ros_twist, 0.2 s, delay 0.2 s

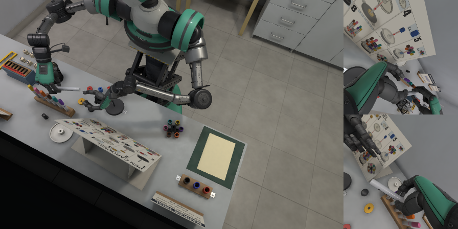R 512 -226 196, -3 1 -100, 88 48 -2, 14, tips 15 33 123, 23 62 125, 6 62 125, -10 42 58, -22 41 52. L 502 -62 228, 23 -97 -8, -52 -19 83, 32, tips 15 -23 124, 23 -70 125, 6 -70 125, -10 -40 66, -21 -39 60. Base. Camera 773 451 1072, -42 -15 -90, -47 88 7

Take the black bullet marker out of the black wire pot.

right_twist: {linear: {x: 0.022, y: 0.021, z: 0.028}, angular: {x: 0.01, y: 0.02, z: -0.20}}
right_gripper: {position: 0.000}
right_thumb: {thumb_x: 0.000, thumb_y: 0.000, thumb_z: 0.000}
right_index: {index_x: 0.000, index_y: 0.000, index_z: 0.000}
right_middle: {middle_x: 0.000, middle_y: 0.000, middle_z: 0.000}
right_ring: {ring_x: 0.000, ring_y: 0.000, ring_z: 0.000}
right_little: {little_x: 0.000, little_y: 0.000, little_z: 0.000}
left_twist: {linear: {x: -0.002, y: -0.010, z: -0.003}, angular: {x: 0.00, y: -0.06, z: 0.05}}
left_gripper: {position: 0.032}
left_thumb: {thumb_x: 0.000, thumb_y: 0.000, thumb_z: 0.000}
left_index: {index_x: 0.000, index_y: 0.000, index_z: 0.000}
left_middle: {middle_x: 0.000, middle_y: 0.000, middle_z: 0.000}
left_ring: {ring_x: 0.000, ring_y: 0.000, ring_z: 0.000}
left_little: {little_x: 0.000, little_y: 0.000, little_z: 0.000}
cmd_vel: {linear: {x: 0.000, y: 0.000}, angular: {z: 0.00}}
